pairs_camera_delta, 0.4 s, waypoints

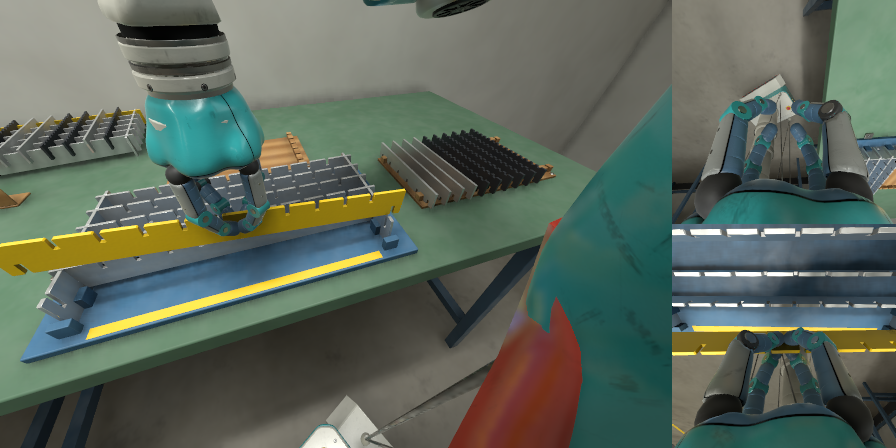R -104 -4 253, -3 72 69, 89 33 -30, 3, tips 0 -9 121, 9 0 122, 0 7 122, -7 0 123. L -479 159 -15, 0 72 70, -85 -37 38, 27, tips 0 20 123, 20 0 123, 0 -20 123, -20 0 123. Base. Head -44 44. Camera 269, 0 -72 -69

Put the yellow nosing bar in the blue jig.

R: position x=+0 y=+2 z=+0 rotation rx=+0.1 ry=-0.2 rz=+0.1 grip=-3 thumb thumb_x=+0 thumb_y=+15 thumb_z=-10 index index_x=-26 index_y=+0 index_z=-19 middle middle_x=+0 middle_y=-26 middle_z=-19 ring ring_x=+27 ring_y=+0 ring_z=-20 | L: position x=+0 y=+1 z=-1 rotation rx=+0.0 ry=+0.0 rz=+0.0 grip=+1 thumb thumb_x=+0 thumb_y=+0 thumb_z=+0 index index_x=+0 index_y=+0 index_z=+0 middle middle_x=+0 middle_y=+1 middle_z=+0 ring ring_x=+0 ring_y=+0 ring_z=+1 | base forward=-1 left=+0 turn_left=-0.1
